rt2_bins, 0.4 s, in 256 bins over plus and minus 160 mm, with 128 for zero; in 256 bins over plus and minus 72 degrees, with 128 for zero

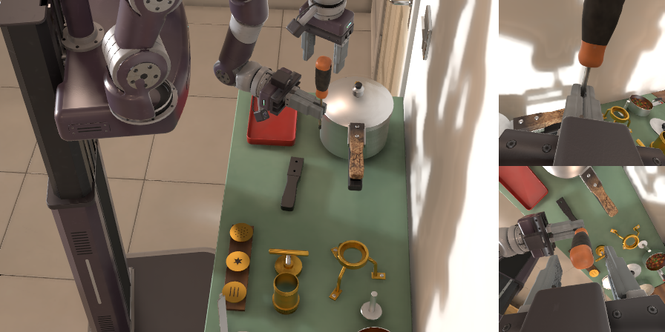R 417 -99 416, 0 0 -100, 78 -63 0, 59. L 415 -95 267, 78 -62 -6, -62 -78 0, 5. Base. Camera 185 -1315 1534, 4 65 -76, 100 -9 -2

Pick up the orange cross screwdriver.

0 128 128 90 128 128 128 109 128 128 128 128 128 128 255 128 128 128
